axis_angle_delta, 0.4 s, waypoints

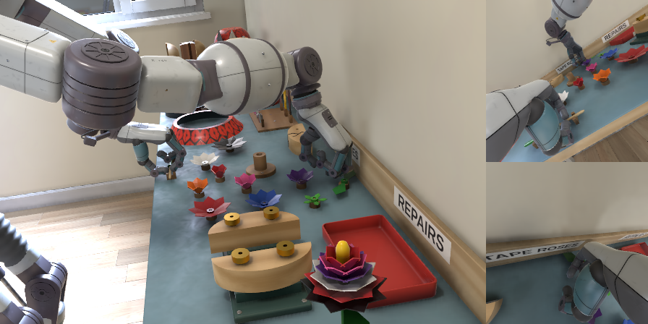R 858 -44 18, -27 22 -94, 73 -59 -35, 10, tips 24 37 133, 26 80 135, 8 54 93. L 493 70 10, 31 3 -95, -95 -9 -31, 0, tips 24 -45 134, 27 -68 136, 8 -54 93. Base. Camera 692 -1054 503, -1 92 -40, 99 -3 -10

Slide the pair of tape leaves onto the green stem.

right position: 0.9 -2.0 2.0; rotation: -0.63 -0.75 -0.21 5.0; gripper: 0.9; thumb: 0.0 0.1 0.0; index: -0.1 0.0 0.0; middle: 0.0 0.0 0.0
left position: -0.1 0.0 0.1; rotation: 0.71 0.71 -0.03 0.5; gripper: 0.0; thumb: 0.0 -0.3 -0.2; index: 0.0 0.4 -0.2; middle: 0.0 0.1 -0.4
base: 0.0 0.0 0.0
